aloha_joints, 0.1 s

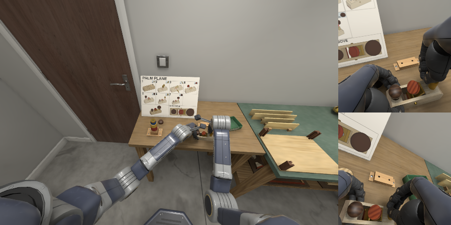R joints -18 28 17 92 -20 -83 17, 568 -199 60, 1 1 -100, 94 -35 1, 0, tips 17 43 123, 24 52 124, 6 57 124, -10 41 57, -22 41 51. L joints -10 33 -34 74 7 -55 61, 561 -125 28, 4 -53 -85, -100 -7 -1, 32, tips 14 -22 124, 25 -68 125, 6 -70 125, -10 -43 56, -22 -42 51. Torso joints 619. Base. Head 6 43. Camera 116 8 625, 73 8 -68, 11 -99 0
[-0.179, 0.574, -0.595, 1.285, 0.117, -0.953, 1.065, 0.33, 0.014, -0.022, 0.124, 0.025, -0.068, 0.125, 0.006, -0.070, 0.125, -0.010, -0.043, 0.056, -0.022, -0.042, 0.051, -0.320, 0.494, 0.300, 1.601, -0.355, -1.441, 0.299, 0.00, 0.017, 0.043, 0.123, 0.024, 0.052, 0.124, 0.006, 0.057, 0.124, -0.010, 0.041, 0.057, -0.022, 0.041, 0.051, 0.619, 0.000, 0.000, 0.000, 0.106, 0.751]

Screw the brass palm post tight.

[-0.177, 0.573, -0.594, 1.280, 0.111, -0.954, 1.068, 0.18, 0.016, -0.056, 0.112, 0.022, -0.053, 0.120, 0.005, -0.054, 0.118, -0.010, -0.043, 0.056, -0.022, -0.042, 0.051, -0.307, 0.493, 0.302, 1.602, -0.327, -1.441, 0.254, 0.10, 0.016, 0.033, 0.124, 0.024, 0.058, 0.124, 0.007, 0.066, 0.125, -0.010, 0.040, 0.059, -0.022, 0.040, 0.053, 0.619, 0.000, 0.000, 0.000, 0.104, 0.751]
